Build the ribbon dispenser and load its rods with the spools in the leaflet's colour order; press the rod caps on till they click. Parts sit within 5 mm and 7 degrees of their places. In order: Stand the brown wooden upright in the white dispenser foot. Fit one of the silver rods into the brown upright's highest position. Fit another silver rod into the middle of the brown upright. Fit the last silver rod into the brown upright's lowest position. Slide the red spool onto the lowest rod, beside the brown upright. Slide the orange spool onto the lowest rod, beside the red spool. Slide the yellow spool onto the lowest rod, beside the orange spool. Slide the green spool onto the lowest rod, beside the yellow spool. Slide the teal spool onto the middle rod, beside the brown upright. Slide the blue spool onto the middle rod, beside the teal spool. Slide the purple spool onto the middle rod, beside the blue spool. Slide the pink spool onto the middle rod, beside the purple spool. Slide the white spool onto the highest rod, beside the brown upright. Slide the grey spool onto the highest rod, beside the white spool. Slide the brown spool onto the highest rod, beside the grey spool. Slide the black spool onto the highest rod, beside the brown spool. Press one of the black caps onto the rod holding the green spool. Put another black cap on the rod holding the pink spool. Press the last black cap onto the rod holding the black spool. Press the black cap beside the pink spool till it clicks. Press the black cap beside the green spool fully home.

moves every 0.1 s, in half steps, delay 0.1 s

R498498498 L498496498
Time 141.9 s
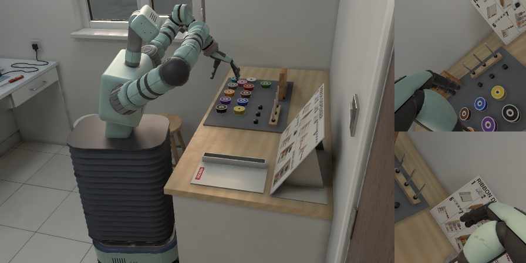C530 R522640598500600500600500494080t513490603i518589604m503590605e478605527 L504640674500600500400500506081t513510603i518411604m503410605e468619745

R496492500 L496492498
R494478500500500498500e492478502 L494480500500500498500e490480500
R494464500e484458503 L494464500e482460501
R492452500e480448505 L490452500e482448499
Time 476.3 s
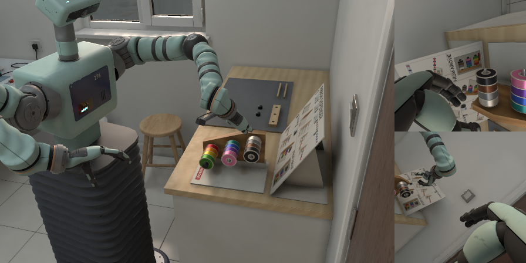C530 R443632435548586516582450527080t513490603i518589604m503590605e350562439 L529650521504558582419454536036t513485604i518437605m504436605e495597565

L518470503488496500500
hold
hold
L498498504
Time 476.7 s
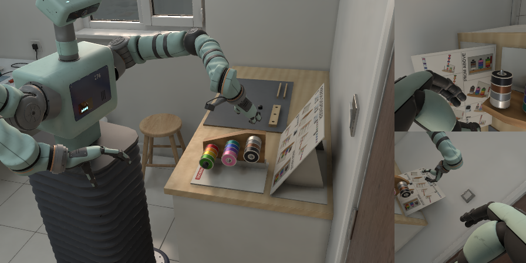C530 R443632435548586516582450527080t513490603i518589604m503590605e350562439 L534644521501565576418457537036t513485604i518437605m504436605e496595568

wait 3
L498498504
hold
hold
B500501501
B500508510
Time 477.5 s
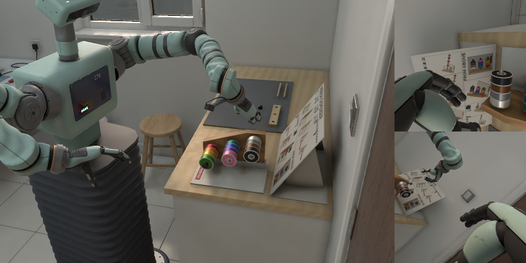C530 R443632435548586516582450527080t513490603i518589604m503590605e350562439 L534644521501565576418458537036t513485604i518437605m504436605e496595568

B498521525
B496534541
B495545554
L503498520 B494552562
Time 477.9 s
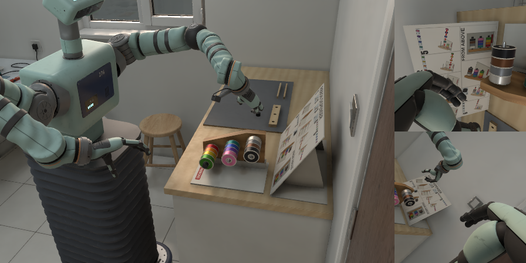C530 R453633445547586520580449533080t513490603i518589604m503590605e361562445 L537644538496564576415458531036t513485604i518437605m504436605e497595585

B493552563
B494548558
B496539547
B497526532
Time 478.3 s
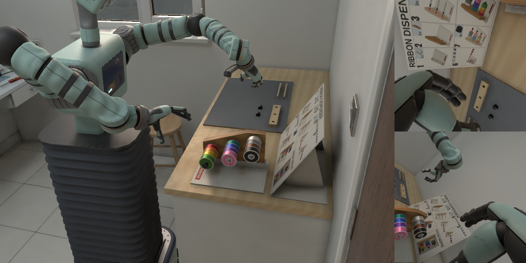C530 R480632488541587528572450549080t513490603i518589604m503590605e386562463 L544644596480566573411457514036t513485604i518437605m504436605e495594625

B498512515
hold
hold
hold
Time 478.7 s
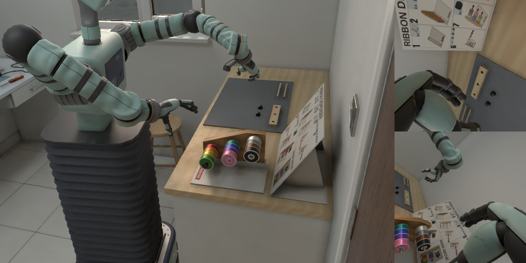C530 R484632494540587530570450551080t513490603i518589604m503590605e394562469 L543644605477565572410458510036t513485604i518437605m504436605e493595637

hold
hold
hold
hold
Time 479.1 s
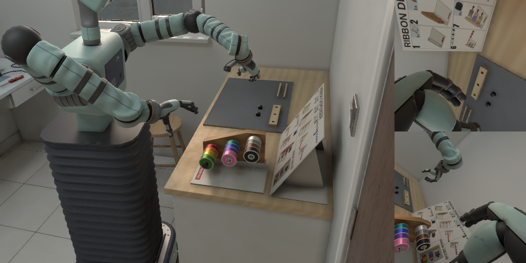C530 R484632495540587530570450551080t513490603i518589604m503590605e394562469 L543644605477565572410458510036t513485604i518437605m504436605e493595638

hold
hold
L507518520492496496500t500502500i500497500m500497500
L517540545482492491500t500508500i500491500m500492500
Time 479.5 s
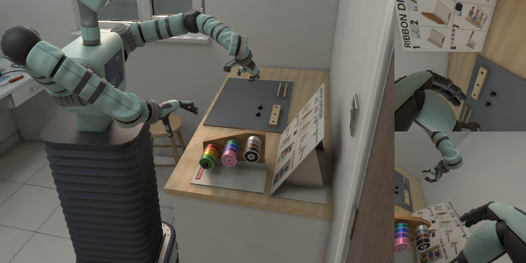C530 R484633494540586530570450551080t513490603i518589604m503590605e394562469 L543644604477565572410458510036t513485604i518437605m504436605e493595638

L522552561476488487500t500509500m500492500
L524560565472488485500
L524562563470488485500
L524562563472486485500
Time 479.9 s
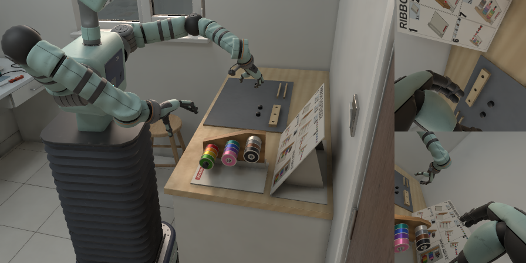C530 R484632494540587530570450551080t513490603i518589604m503590605e394562469 L548656615478578559406467509052t513493604i518428605m504429605e493601652

L524560563472486485500
L522562563472488485500
L522562563470488485500
L524562565470486485500
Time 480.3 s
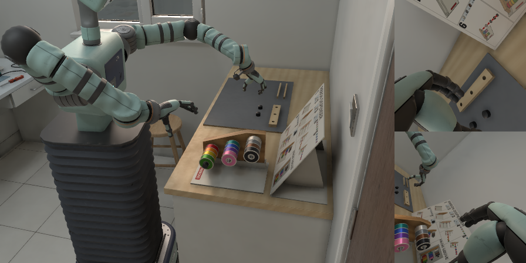C530 R484632494540586530570450551080t513490603i518589604m503590605e394562469 L555672630483592537402480504054t513494604i518428605m504428605e489610667

L524564565473486483500
L524564565473488483500
L524564563470488485500
L524564561472488485500
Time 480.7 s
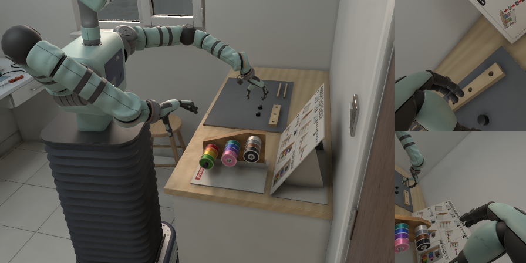C530 R484632494540587530570450551080t513490603i518589604m503590605e394562469 L561687643491599515400492497054t513494604i518428605m504428605e484619677

L520554553476488485500
L515540543482490489500
L505522524490496494500
hold
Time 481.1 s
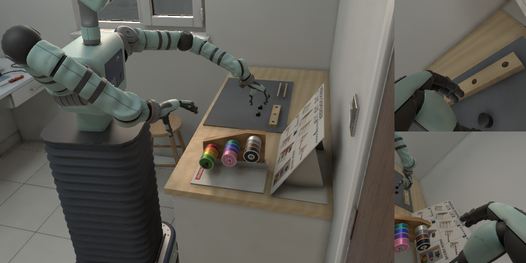C530 R484632494540587530570450551080t513490603i518589604m503590605e394562469 L565698652499600500400499490054t513494604i518428605m504428605e480628682

hold
hold
hold
hold
L500496500
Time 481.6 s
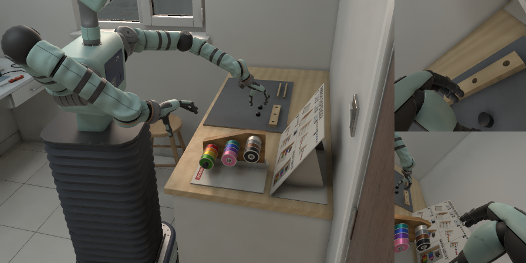C530 R484632494540587530570450551080t513490603i518589604m503590605e394562469 L565699653500600499400500490054t513494604i518428605m504428605e479628682

L500496498
hold
hold
hold
L498514500500498500500t500494500i500506500m500505500
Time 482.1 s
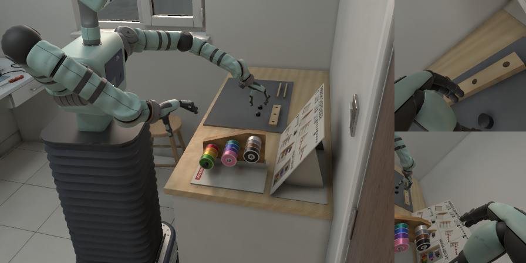C530 R484632494540587530570450551080t513490603i518589604m503590605e394562469 L565699653500600499400500490054t513494604i518428605m504428605e479628682

L498530502
L498536502t500494500
L498536502t500495500i500505500m500504500
L496536500t499496500i500505500m500504500
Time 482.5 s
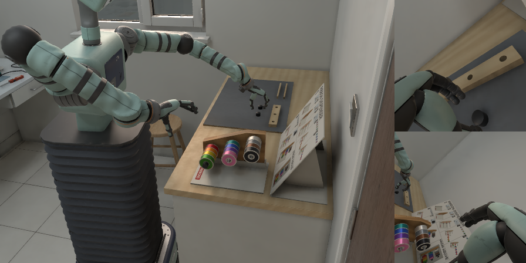C530 R484632494540587530570450551080t513490603i518589604m503590605e394562469 L565704653500600499401500489044t513489604i518433605m504432605e480632680

L498530500t499496500i500505500m500504500e505514484
L498516500t500496500i500504500m500504500
Lt500496500i500504500m500504500
Lt500496500i500504500m500504500
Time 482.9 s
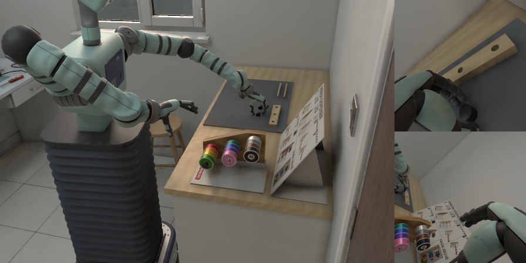C530 R484632494540587530570450551080t513490603i518589604m503590605e394562469 L565711653500600498401500489034t513485604i518439605m504437605e480635678

Lt500496500i500504500m500504500
Lt500496500i500504500m500504500
Lt500496500i500504500m500504500
Lt500496500i500504500m500504500
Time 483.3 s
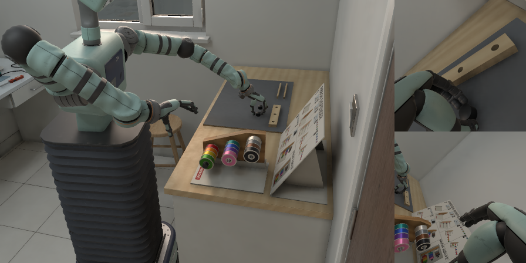C530 R484632494540587530570450551080t513490603i518589604m503590605e394562469 L565711653500600499401500489026t513481604i517443605m504441605e480635678

Lt500496500i500504500m500504500
Lt500496500i500505500m500504500
Lt500501500i500499500m500504500
Li500499500m500504501
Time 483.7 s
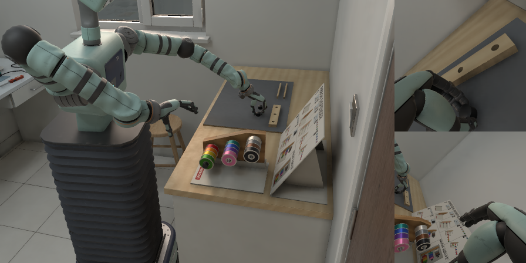C530 R484632494540587530570450551080t513490603i518589604m503590605e394562469 L565711653500600499401500489018t513477605i518446605m504446605e480635678

L498492502t500497499i500503499m500499500
L498472500t501488497i500508498m500501499
L496450496502500500500t501482495i500511497m500503498
L490434486512502504500t501487497i500508498m500503499
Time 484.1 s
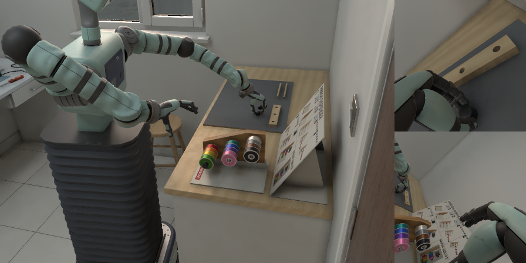C530 R484632494540587530570450551080t513490603i518589604m503590605e394562469 L565709653500600499401500489017t513477604i518448605m504447605e480634679

L487424476520504509500t501487496i499509497m500504498
L485422469526506513500t502486496i499511496m500505498
L483422465530508515500t502484495i499512496
L483424461532508515500t503482494i499513495m500506498
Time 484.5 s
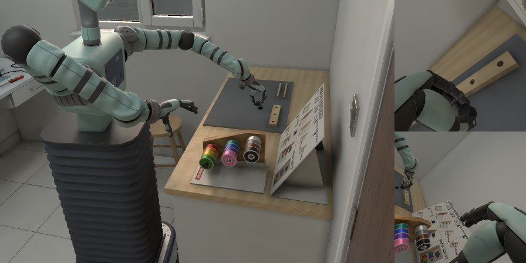C530 R484632494540587530570450551080t513490603i518589604m503590605e394562469 L563694649495599512400496492014t512475604i518448605m504448605e482625679

L483424461532508515500t503481493i499513495
L481424463532508515500e525454457
L481424463534508513500
L483424463534508513500
